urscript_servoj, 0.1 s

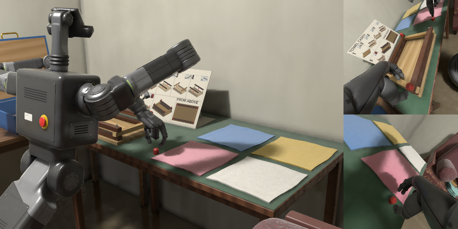R joints 124 22 -124 132 -87 94 0, 346 -173 815, 0 0 -100, 21 -98 0, 38, tips 15 20 124, 24 73 125, 7 73 125, -10 40 66, -21 39 60. L joints 84 103 -67 126 112 -60 -25, 353 360 905, 0 0 -100, -71 71 0, 38, tips 15 -20 124, 24 -73 125, 6 -73 125, -10 -41 66, -21 -39 59. Torso joints 182. Base. Camera -674 -1133 1349, 73 62 -29, 64 -77 -3
servoj([2.1695, 0.3829, -2.1620, 2.3008, -1.5227, 1.6420, 0.0055]) # right
rq_move(154) # right
set_thumb([0.015, 0.020, 0.124]) # right
set_index([0.024, 0.073, 0.125]) # right
set_middle([0.007, 0.073, 0.125]) # right
set_ring([-0.010, 0.040, 0.066]) # right
set_little([-0.021, 0.039, 0.060]) # right
servoj([1.4663, 1.8004, -1.1708, 2.1974, 1.9546, -1.0453, -0.4340]) # left
rq_move(154) # left
set_thumb([0.015, -0.020, 0.124]) # left
set_index([0.024, -0.073, 0.125]) # left
set_middle([0.006, -0.073, 0.125]) # left
set_ring([-0.010, -0.041, 0.066]) # left
set_little([-0.021, -0.039, 0.059]) # left
set_torso([0.182])
set_base([0.000, 0.000, 0.0000])

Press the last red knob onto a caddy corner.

servoj([2.1604, 0.3807, -2.1674, 2.2994, -1.5329, 1.6386, 0.0093]) # right
rq_move(153) # right
set_index([0.024, 0.074, 0.126]) # right
set_thumb([0.015, -0.019, 0.124]) # left
set_ring([-0.010, -0.041, 0.065]) # left
